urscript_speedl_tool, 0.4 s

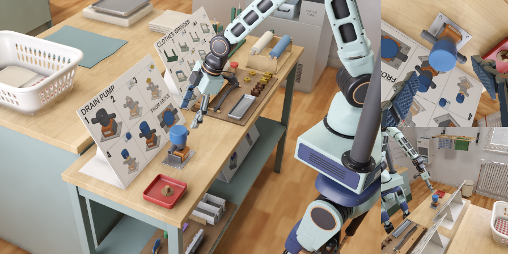R -3 851 1210, -35 93 8, 36 21 -91, 85. Camera 1051, 0 60 80, 100 0 0

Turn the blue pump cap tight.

speedl(in_tool([0.032, 0.028, -0.060, 0.23, -0.26, -0.39]), a=5)
rq_move(98)
